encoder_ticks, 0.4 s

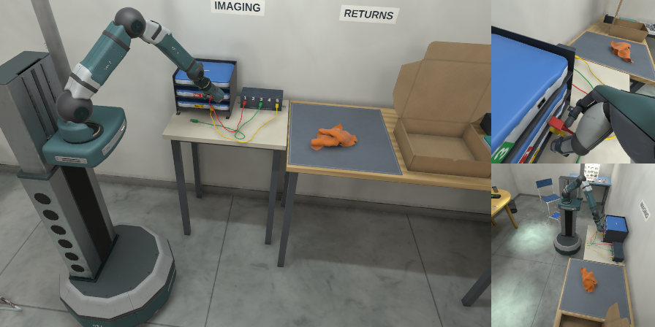R joints -50 42 99 7 61, 434 505 905, -29 47 -83, 95 4 -31, 20, tips 20 6 124, 20 41 115, 5 40 64. Torso joints 648. Base. Camera 739 -951 1740, -7 77 -64, 99 11 2
1478,2527,3174,2130,2746,20,20,6,124,20,41,115,5,40,64,648,0,0,2048

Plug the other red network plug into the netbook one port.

1471,2538,3152,2140,2747,20,21,5,124,21,43,118,6,41,64,648,0,0,2048
